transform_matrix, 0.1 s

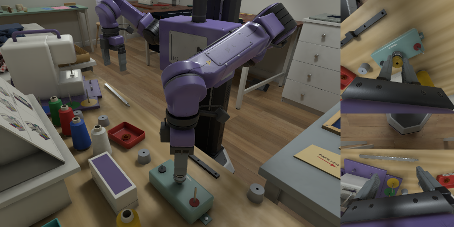R 378 -190 163, 0 0 -100, 0 100 0, 94. L 613 343 106, 0 1 -100, 78 62 1, 27. Base. Camera 932 574 498, -65 -54 -53, -64 77 1
right matrix: -1.000 -0.002 0.001 0.378 -0.002 1.000 -0.001 -0.190 -0.001 -0.001 -1.000 0.163; gripper: 0.094
left matrix: -0.623 0.782 0.003 0.613 0.782 0.623 0.005 0.343 0.002 0.006 -1.000 0.106; gripper: 0.027
base: 0.000 0.000 0.000

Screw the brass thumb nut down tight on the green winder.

right matrix: -1.000 -0.002 0.001 0.379 -0.002 1.000 -0.001 -0.190 -0.001 -0.001 -1.000 0.163
left matrix: -0.079 0.997 -0.003 0.613 0.997 0.079 -0.001 0.342 -0.001 -0.003 -1.000 0.106; gripper: 0.015
